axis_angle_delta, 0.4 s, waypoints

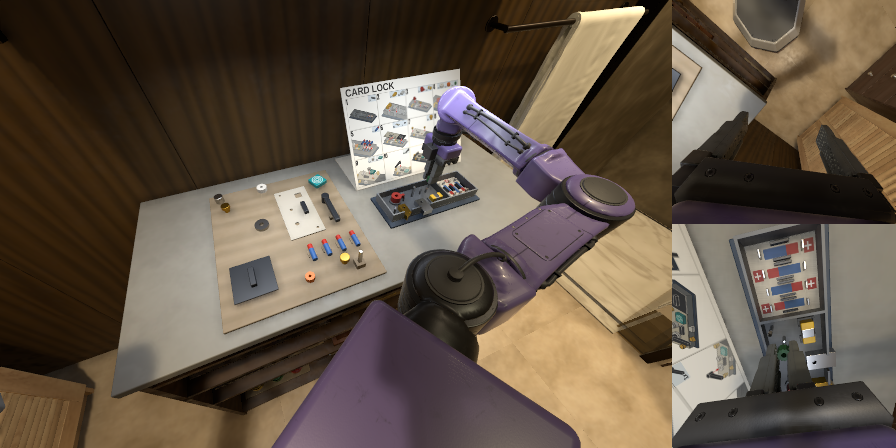R 227 -706 75, 0 0 -100, -86 52 0, 16. L 408 190 228, 0 0 -100, 0 100 0, 94. Base. Head -53 49. Camera 97 -62 549, 39 -52 -76, -80 -60 0

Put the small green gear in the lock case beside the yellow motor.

right position: 0.1 0.0 -1.7; rotation: 0.00 -0.96 -0.27 0.1; gripper: 0.0
left position: 0.0 0.0 0.0
